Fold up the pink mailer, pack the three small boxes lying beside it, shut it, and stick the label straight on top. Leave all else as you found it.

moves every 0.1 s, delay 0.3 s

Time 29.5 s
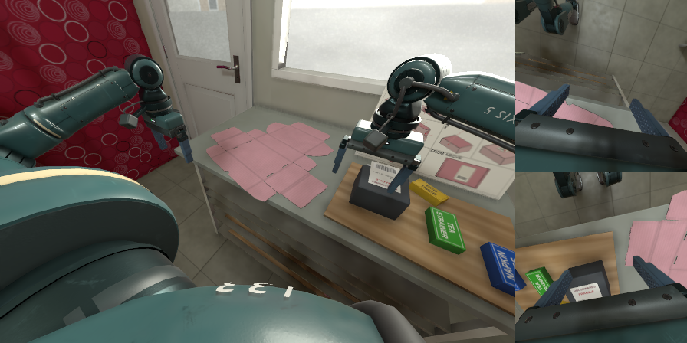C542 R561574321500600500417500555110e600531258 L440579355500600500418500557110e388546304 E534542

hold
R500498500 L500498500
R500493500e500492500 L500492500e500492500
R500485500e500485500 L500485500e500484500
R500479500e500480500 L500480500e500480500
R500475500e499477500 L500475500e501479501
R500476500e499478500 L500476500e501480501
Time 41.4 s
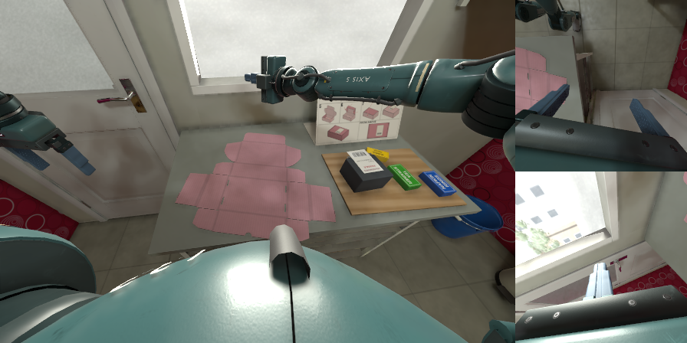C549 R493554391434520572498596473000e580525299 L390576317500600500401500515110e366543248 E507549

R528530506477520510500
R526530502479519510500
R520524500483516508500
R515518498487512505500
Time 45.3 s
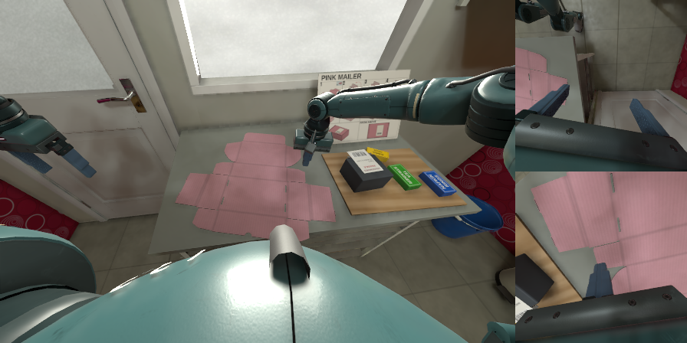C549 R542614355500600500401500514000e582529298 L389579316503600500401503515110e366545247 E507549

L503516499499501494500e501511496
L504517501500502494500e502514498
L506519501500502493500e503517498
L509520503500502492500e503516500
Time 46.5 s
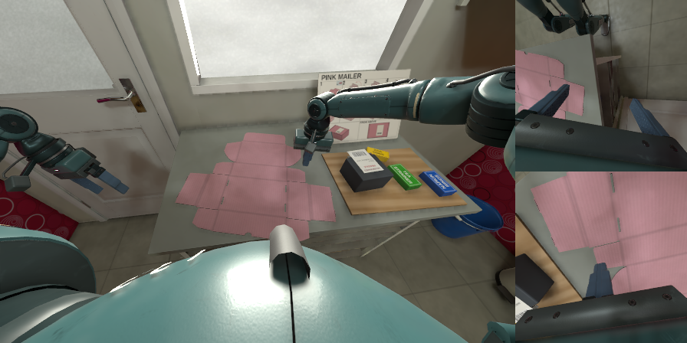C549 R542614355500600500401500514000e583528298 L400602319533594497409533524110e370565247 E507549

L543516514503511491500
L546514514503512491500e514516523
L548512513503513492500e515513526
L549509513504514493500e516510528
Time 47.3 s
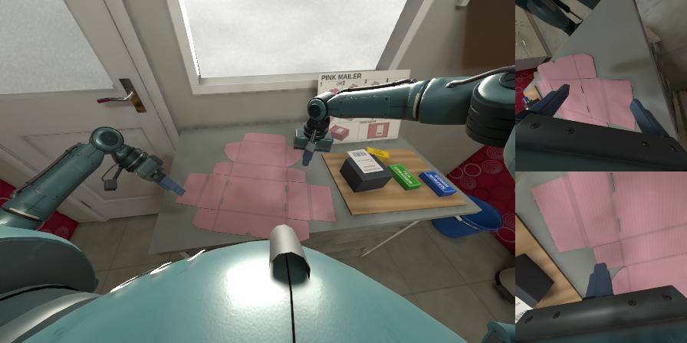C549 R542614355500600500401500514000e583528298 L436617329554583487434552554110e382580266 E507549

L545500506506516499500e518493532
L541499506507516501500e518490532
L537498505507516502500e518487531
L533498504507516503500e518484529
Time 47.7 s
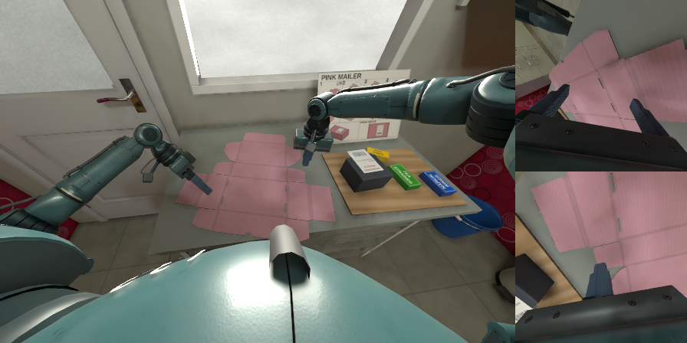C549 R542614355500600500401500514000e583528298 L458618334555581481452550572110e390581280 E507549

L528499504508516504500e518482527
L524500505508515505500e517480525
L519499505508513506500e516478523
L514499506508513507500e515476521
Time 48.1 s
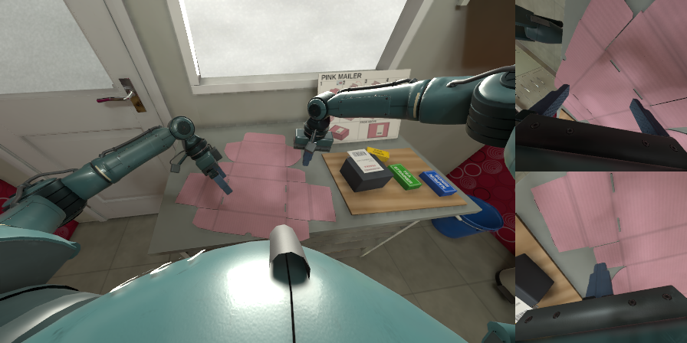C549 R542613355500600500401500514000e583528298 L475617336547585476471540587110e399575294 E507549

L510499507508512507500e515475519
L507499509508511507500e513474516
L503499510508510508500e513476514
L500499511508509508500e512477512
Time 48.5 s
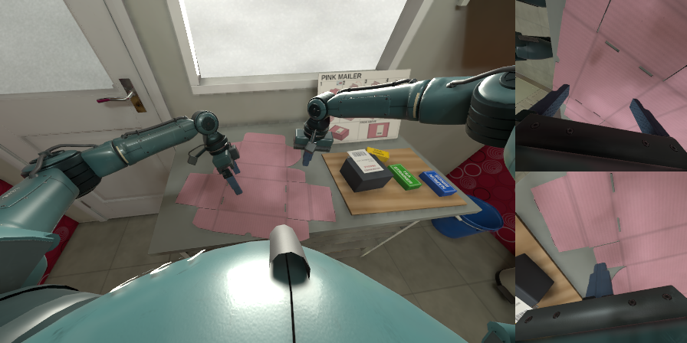C549 R542614355500600500401500514000e583528298 L484617338534591478488527595110e406565305 E507549

L498498511507508508500e511477510
L496497511506507508500e510478508
L495496511506506507500e508478506
L494496511506505506500e507480505
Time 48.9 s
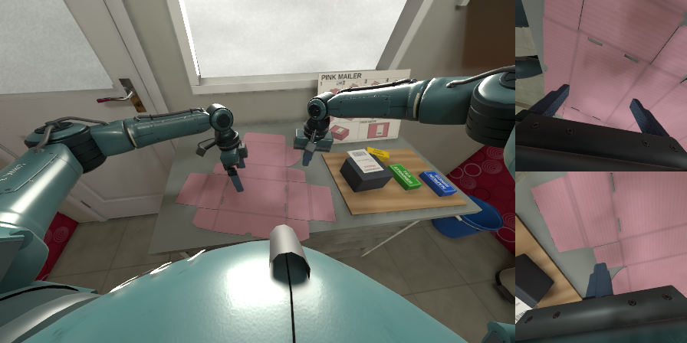C549 R542614355500600500401500514000e583528298 L485617343520597485501515599110e412554311 E507549

L494496510505504506500e507484504
L494497510504503505500e506487503
L494497509504503504500e506488503
L495497506503503504500e504490502
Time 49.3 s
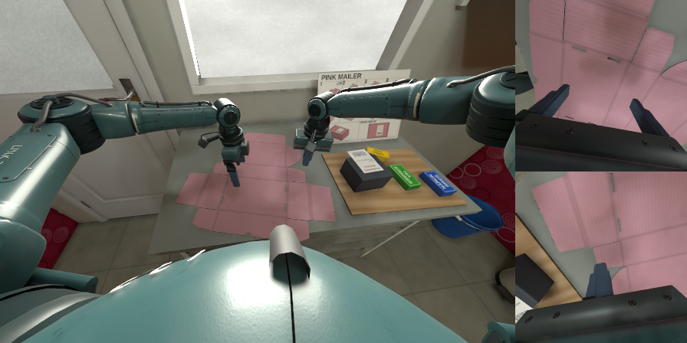C549 R542613355500600500401500514000e583528298 L483615348509599493509506599110e416545314 E507549

L497497504502502503500e503493501
L498499503e501496500
L499500502501500500500
hold
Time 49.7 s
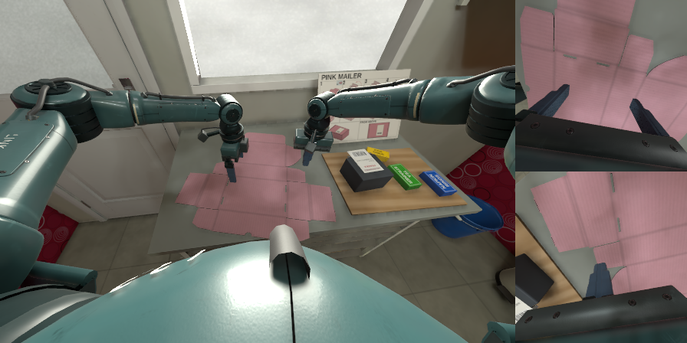C549 R542613355500600500401500514000e583528298 L481614351501600499514501599110e418539315 E507549

hold
R501502500 L500501500
R508511501499498497500 L501512500
R515521503499495494500 L502525500
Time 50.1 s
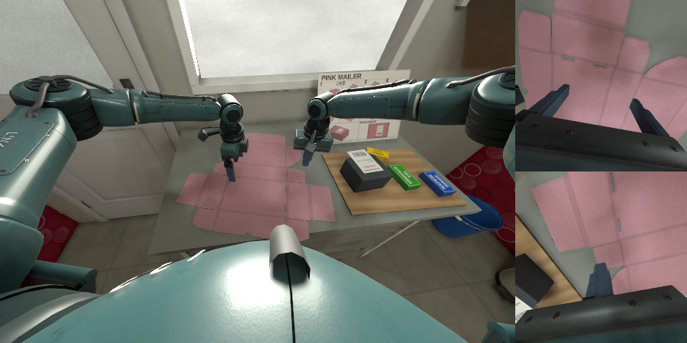C549 R542614355500600500401500514000e583529298 L480614352500600500514500599110e419539315 E507549

R518530503499494493500e496523504 L503536500500499501500
R520534504498494493500e496527502 L504540499
R515532502499496495500 L503533499500499500500
R507526501500498497500 L501523500
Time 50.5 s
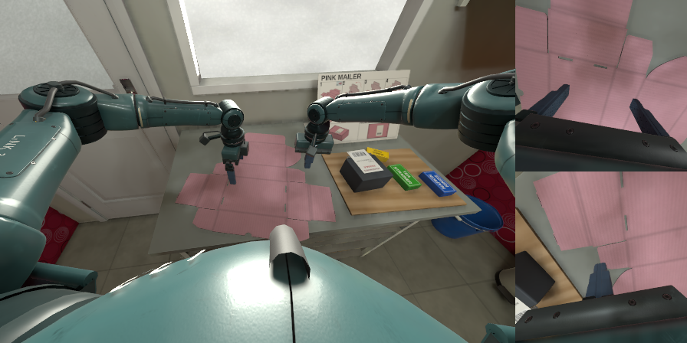C549 R546619355504600499401505511000e581532299 L481619352500600500514500599110e420542316 E507549

R501521500500499499500 L500514500
R500518500 L501509500
R500511501 L501508500
L501510500
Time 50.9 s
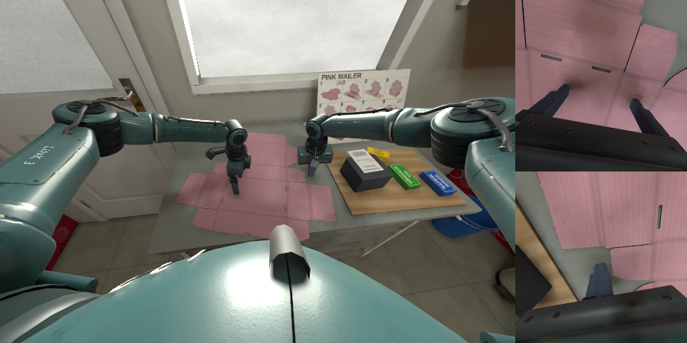C549 R552632356512599498401512504000e579542300 L482633352499600500513500599110e424549316 E507549

L500511500
hold
hold
R496506502499501500500 L500514499
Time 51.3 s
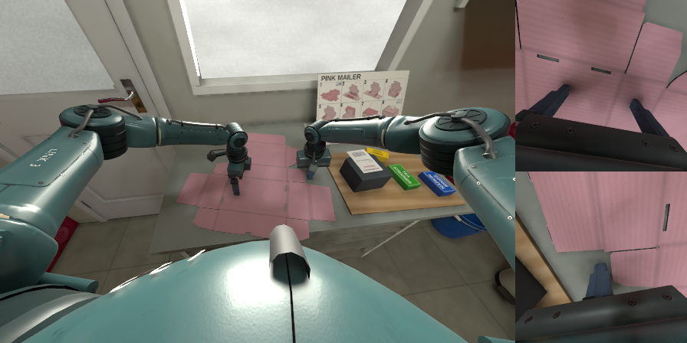C549 R552635357512599498401512504000e578545301 L482635353500600500513500599110e424551317 E507549

R493504502 L500516498
R490504503500501501500 L499517498
R488504503
hold
R494504502501500500500
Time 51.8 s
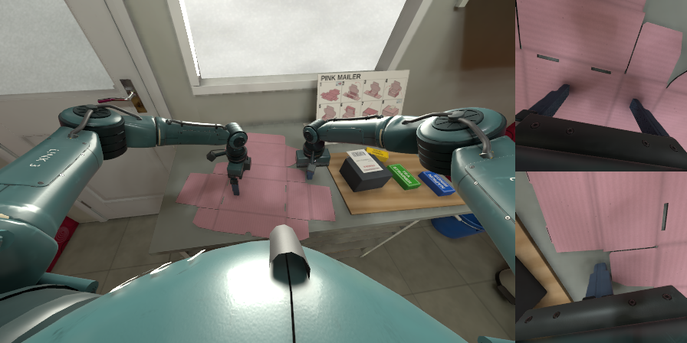C549 R551635357513599498401513505000e577545302 L482635353499600500513500599110e424551317 E507549

R495503502507499500500
R495502502514498500500e520490494
R495501502517497501500e523491493
R495500502517497501500e522494492
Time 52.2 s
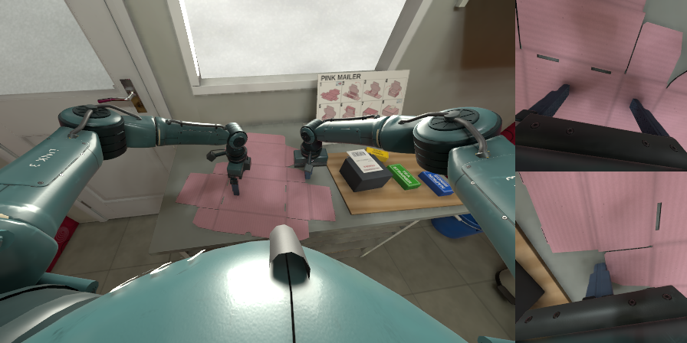C549 R550635357514599500401514506000e576545302 L482635353500600500513500599110e424551317 E507549

R495499501517498501500e519499493
R494498501515500501500e515503494
R492495501510506501500e507506497
R491492500504510501500e500505500
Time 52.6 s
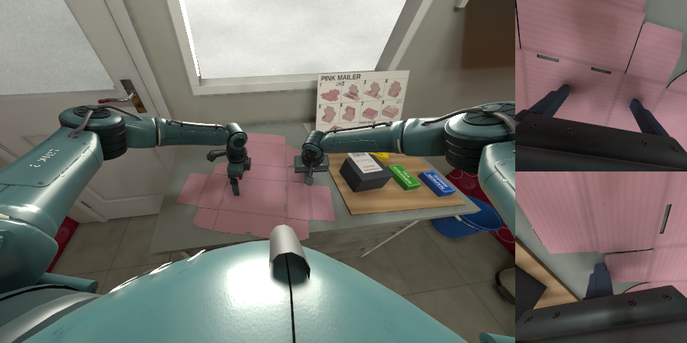C549 R550634358515595526401514507000e585541299 L482635353500600500513500599110e424551317 E507549

R490488500501507502500e497497502
R488486501
R485484501500500504500
R481484502500499505500
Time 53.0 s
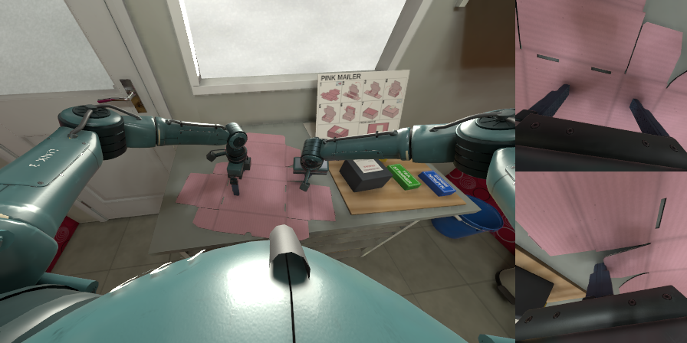C549 R549631357520591536403514519000e588543298 L482635353500600500513500599110e424551317 E507549

R477487503500499507500
R474490503501499508500
R470496504501499509500
R467502504500500508500
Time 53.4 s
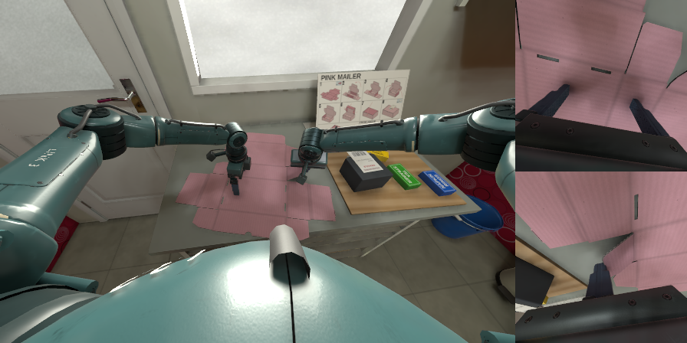C549 R545623358517591537402510520000e588539298 L482634353500600500513500599110e424551317 E507549

R471503506501500506500
R473508505501500505500e484507506
R476513505e483507505
R479516504e480510506
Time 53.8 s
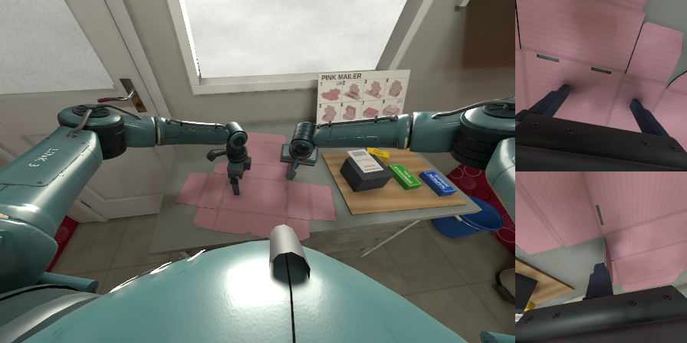C549 R533621359506592539402499519000e586539299 L482634353500600500513500599110e424551317 E507549

R484519504
R488520503
R493518503
R496515502
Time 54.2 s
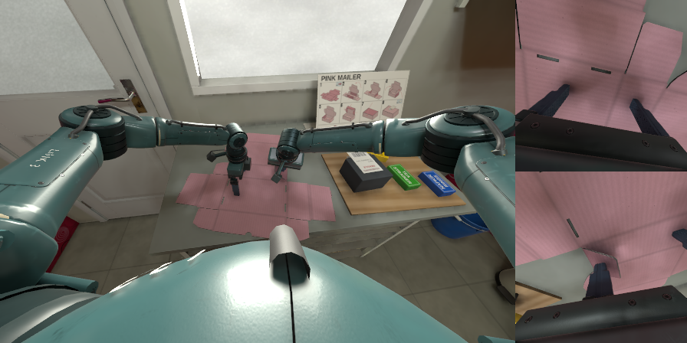C549 R522627361503592539402495520000e578543301 L482635353500600500513500599110e424551317 E507549

R498511502
R500508501
R505497497497500501500
R510485489494500501540
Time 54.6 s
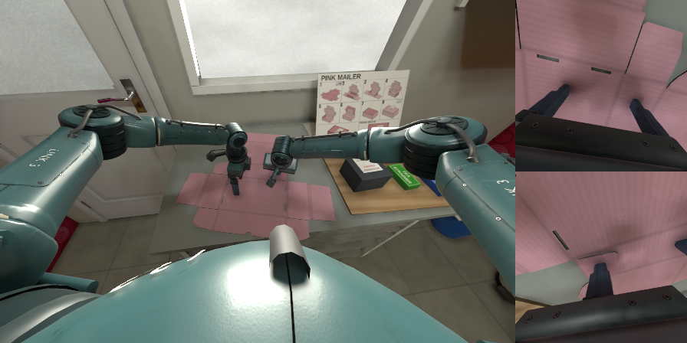C549 R520632361504592540402495520000e574548302 L482635353500600500513500599110e424551317 E507549

R509476476492500500540e520478496
R503476463490500500540e518476496
R494487454490500500532e512485497 Le503505500
R487497448490500500500e505494499
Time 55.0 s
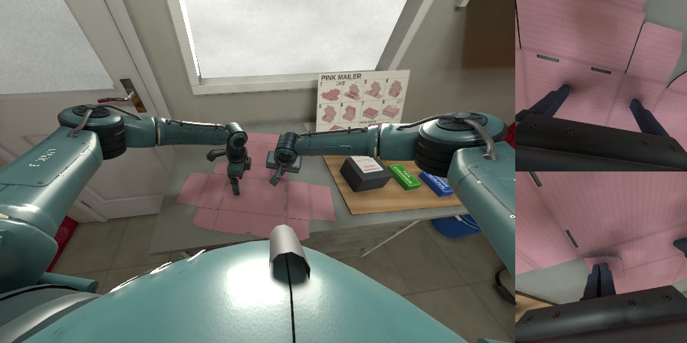C549 R522627357503594535402495520007e577546301 L482635353500600500513500599110e424551317 E507549

R484500446490500500500e502497500
R484501446490500500500e499499501
R483502447490500501500e495500502
R480503448490500501500e490502504
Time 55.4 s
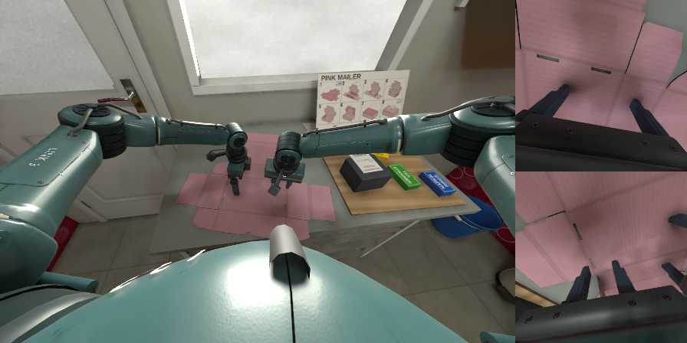C549 R519622335502598521402498520043e583539300 L482635353500600500513500599110e424550317 E507549

R474505451490500500500
R468507457489499500500
R462510464489499500500
R459514471491500500500
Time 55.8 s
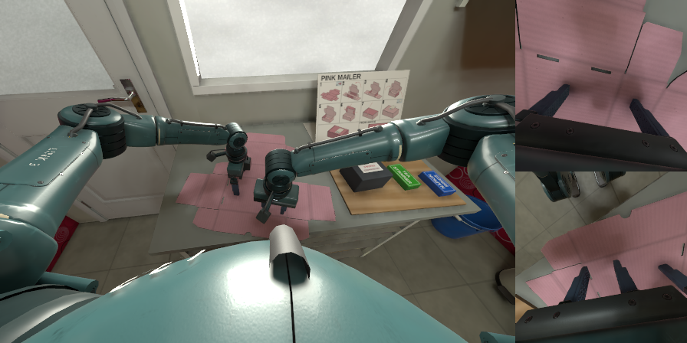C549 R510622311502600508402500520044e580539301 L482635353500600500513500599110e424550317 E507549

R468518482493500501500
R481522491496500501500
R492523498e489512499
R497521501499500500500
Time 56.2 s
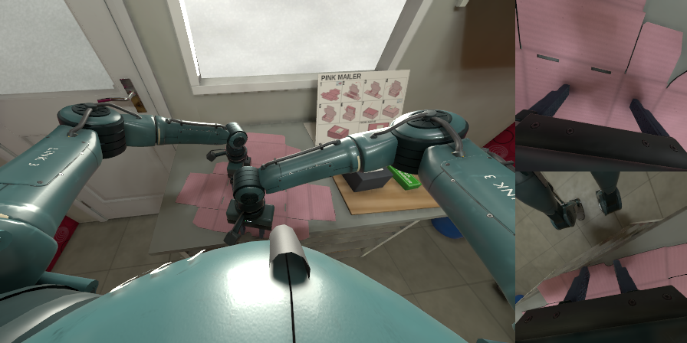C549 R494627296502600494402503519044e566546303 L482634353500600500513500599110e424550317 E507549

R500513502
hold
hold
hold
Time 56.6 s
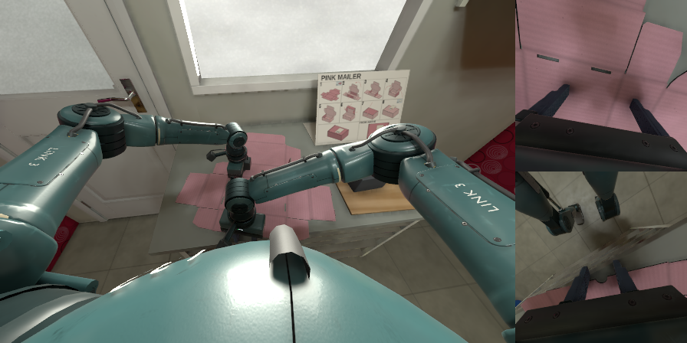C549 R490635295501600491402503519044e560552303 L482635353500600500513500599110e424550317 E507549

hold
R501505505499499500500 L498518497
R502503508 L496518496
R502503511
R502503513
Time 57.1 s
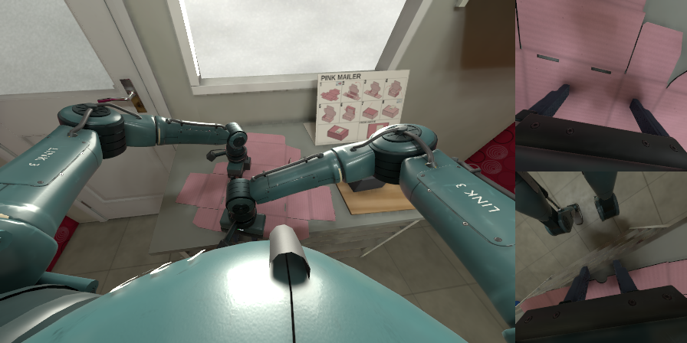C549 R490635295500600492402502519044e560552303 L482635353500600500513500599110e424550317 E507549

R502503511
R502503508501500500500
R502502507502501503500
R502500507503501507500
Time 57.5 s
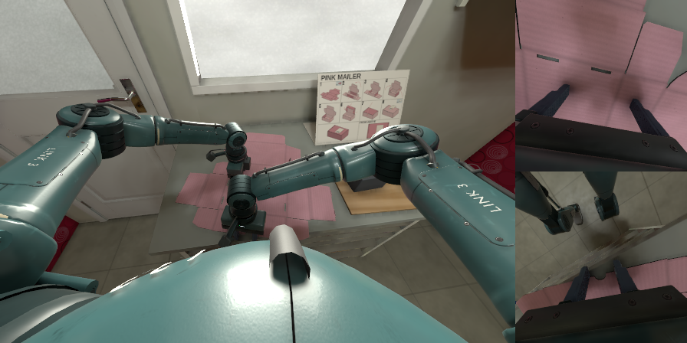C549 R490634297500599490402501517044e561553303 L482634353500600500513500599110e424550317 E507549

R502499508503500510500
R502498508504497511500
R503498508508493507500
R503497507512491502500
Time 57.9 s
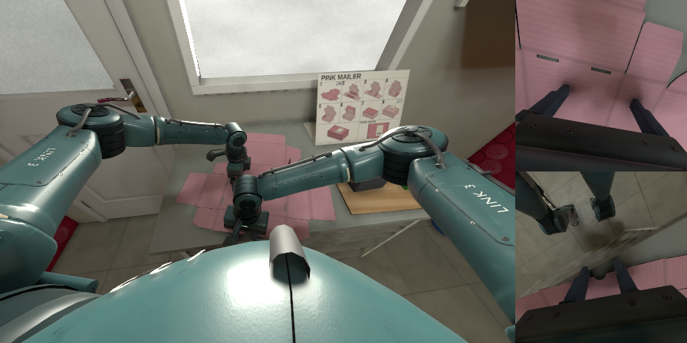C549 R491634297492599491402493516044e564553303 L482634353500600500513500599110e424550317 E507549

R503492508516495499500
R502488510518500498500e493484503
R501485513519502498500e491482504
R502483516519503497500
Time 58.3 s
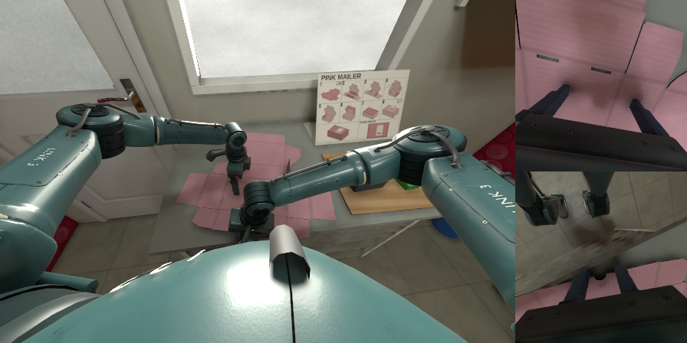C549 R491633297484599502401484505044e570552302 L482634353500600500512500599110e424550317 E507549

R502483521514503491500
R503485526508503487500
R503488532505506490500
R504491536502508495500
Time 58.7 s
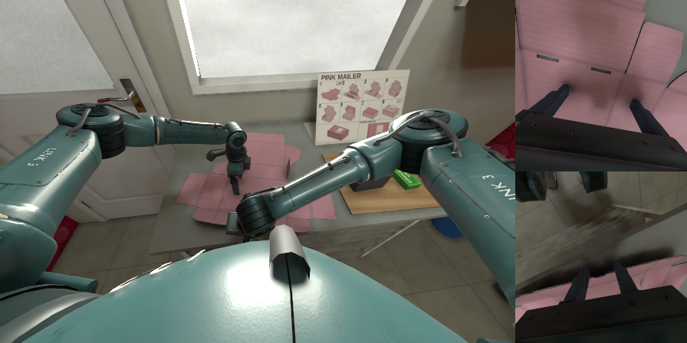C549 R492626300489596527401487505044e566546304 L482634353500600500512500599110e424550317 E507549

R504495535501506498500e501493500
R504499532
R504503529
R504506526
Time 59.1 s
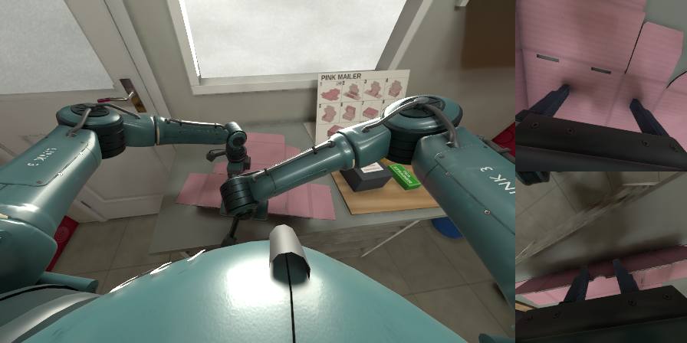C549 R493621311504595531401499514044e560541304 L482634353500600500512500599110e424550317 E507549

R503507520
R502507515
R502505510
hold
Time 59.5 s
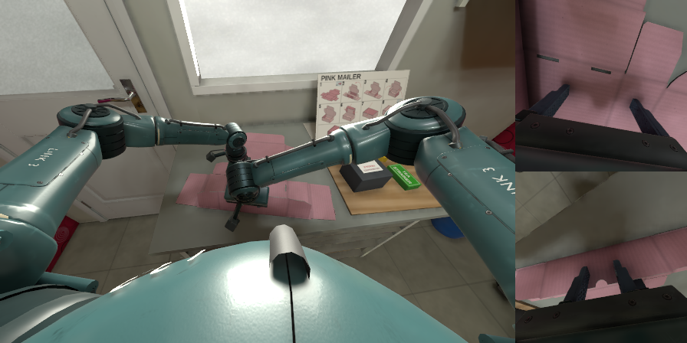C549 R494623321504595532401500514044e561542304 L482635353500600500512500599110e424550317 E507549

hold
hold
R508496493498500499460
R515492481495499500460
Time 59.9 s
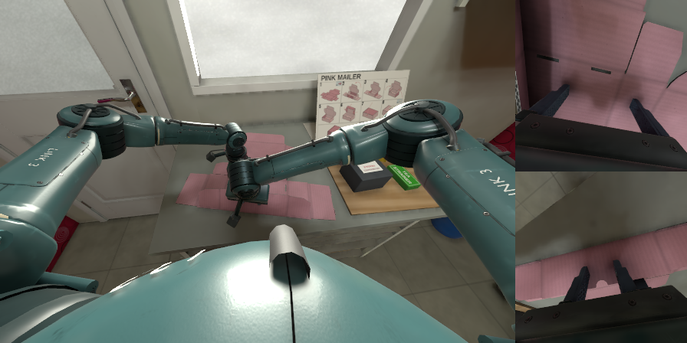C549 R494624323504595532401499514044e561543304 L482635353500600500512500599110e424550317 E507549

R523492472492498500460e525489498
R528493466491497501465e531490496
R531497462490497501500e535495494
R534502461490497501500e537498491
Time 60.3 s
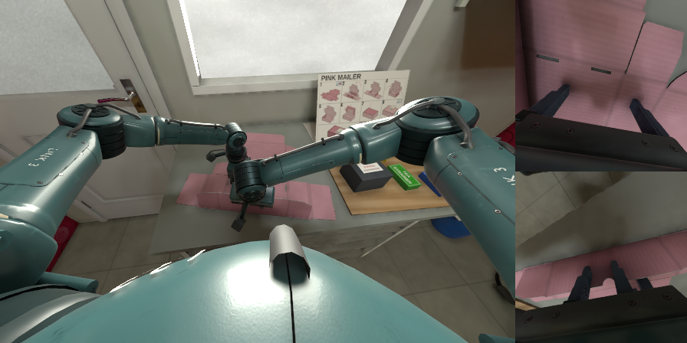C549 R498622317503596527401500513030e565542304 L482635353500600500512500599110e424550317 E507549

R538509465490496500500e538501488 Le500507499
R541515473490496500500e539505485
R542521484491496500500e539509482
R540525496492496500500e535507482
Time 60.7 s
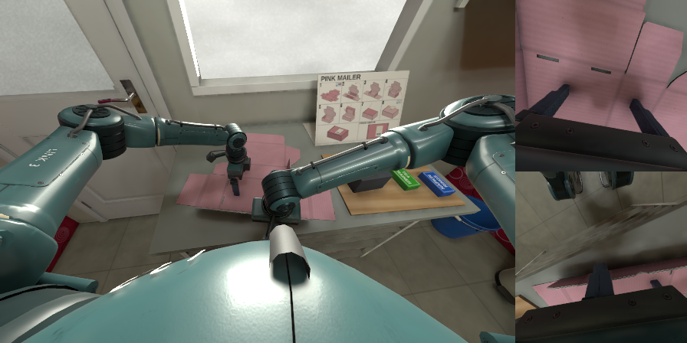C549 R513622300501599514400500508000e580539301 L482635353500600500512500599110e424551317 E507549

R531520513495494500500
R520511529497493500500
R511503538499492499500
R506499540500491499500
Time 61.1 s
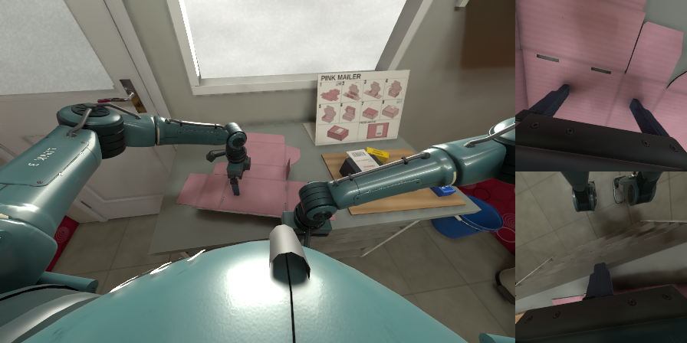C549 R530631295500600501400500501000e596542293 L482635353500600500512500599110e424550317 E507549

R502499537500489500500
R497500533500487500500
R492501527500486500500
R487501523500486500500e482500510
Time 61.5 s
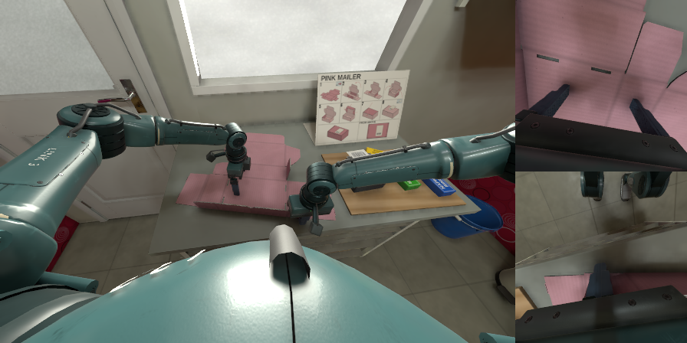C549 R535632310500600500401500488000e599541292 L482635353500600500512500599110e424550317 E507549

R483500519500487500500e481500510
R479500516500487500500e479503510
R477501509500486500500e480503509
R477502503500486500500e480503508
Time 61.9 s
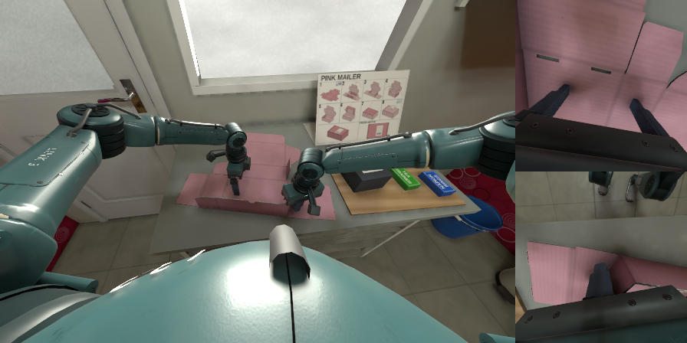C549 R531632321500600500405500467000e593541295 L482635353500600500512500599110e424550317 E507549

R478501499500486499500e481502507
R479501495500486500500e483500506
R481501491500486500500e488500504
R484500490500487500500
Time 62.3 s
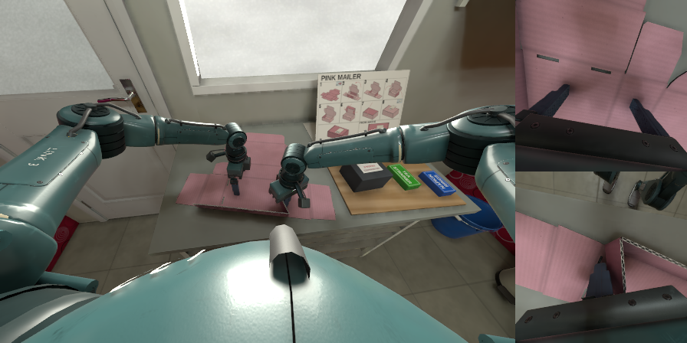C549 R521632324500600500414500448000e585543299 L482635353500600500512500599110e424550317 E507549

R488500490500489500500
R491501491500491501540
R495501498499492501540
R499501506499492500540
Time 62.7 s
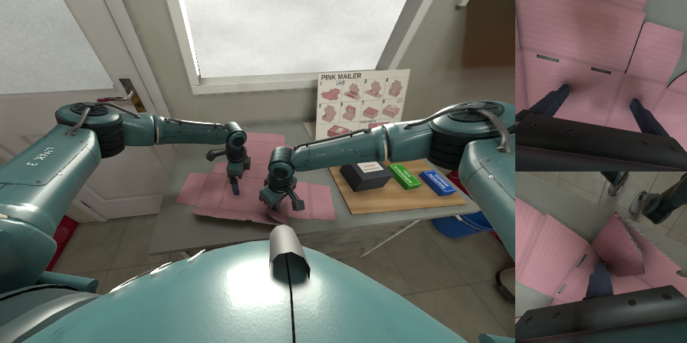C549 R514631320501600501427501432000e578542301 L482634353500600500513500599110e424550317 E507549

R499501511499489500540
R499501514499486500540
R500501516500484500540
R501501516500484500540
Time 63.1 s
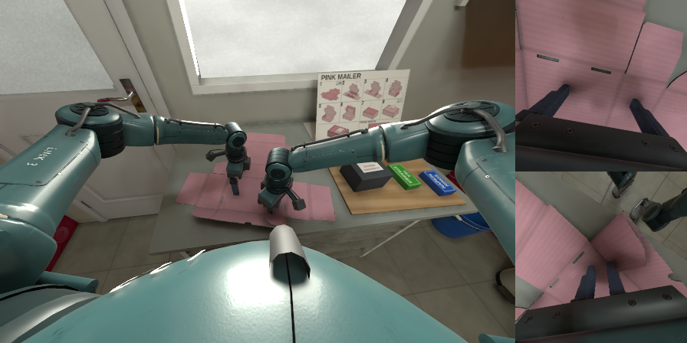C549 R513631320500600500437500422025e577542301 L481634353500600500513500599110e423550317 E507549

R501501516500484500536
R501501516500484500500e496500501
R501501516500484500500e495499501
R501501515500485500500
